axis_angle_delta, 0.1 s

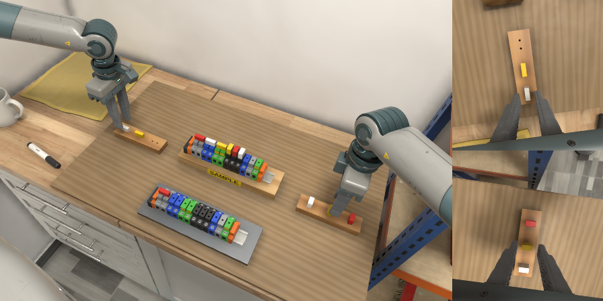R 607 -318 81, 0 -1 -100, -100 -7 0, 39. L 562 309 75, -1 1 -100, -100 -8 0, 28. Base. Camera 120 -258 748, 57 29 -77, 49 -87 4

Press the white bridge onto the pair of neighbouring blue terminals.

right position: 0.0 0.0 0.0
left position: 0.0 0.0 -0.4; rotation: -0.03 0.14 -0.99 0.3
base: 0.0 0.0 0.0
